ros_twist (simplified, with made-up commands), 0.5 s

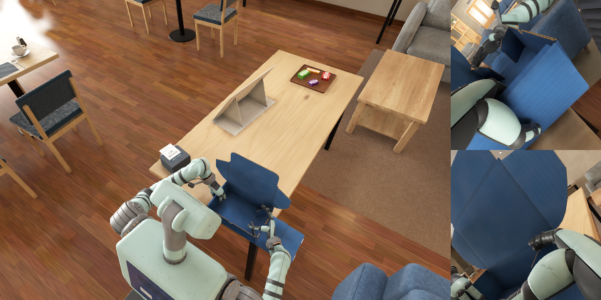R 453 -79 84, 2 100 0, 100 -2 9, 81, tips 21 -14 101, 18 96 100, 6 97 101. L 454 127 32, 0 -4 -100, -2 100 -4, 4, tips 14 -29 103, 20 -45 105, 4 -46 104. Base. Camera -91 -295 1195, 54 37 -76, 57 -82 -1

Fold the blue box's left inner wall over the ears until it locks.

right_twist: {linear: {x: -0.001, y: 0.000, z: 0.000}, angular: {x: 0.00, y: 0.00, z: 0.00}}
right_gripper: {position: 0.081}
right_thumb: {thumb_x: 0.000, thumb_y: 0.000, thumb_z: 0.000}
right_index: {index_x: 0.000, index_y: 0.000, index_z: 0.000}
right_middle: {middle_x: 0.000, middle_y: 0.000, middle_z: 0.000}
left_twist: {linear: {x: -0.001, y: 0.000, z: -0.043}, angular: {x: 0.00, y: 0.00, z: 0.00}}
left_gripper: {position: 0.000}
left_thumb: {thumb_x: -0.005, thumb_y: 0.027, thumb_z: 0.016}
left_index: {index_x: 0.002, index_y: -0.020, index_z: 0.013}
left_middle: {middle_x: 0.000, middle_y: -0.010, middle_z: 0.005}
cmd_vel: {linear: {x: 0.000, y: 0.000}, angular: {z: 0.000}}
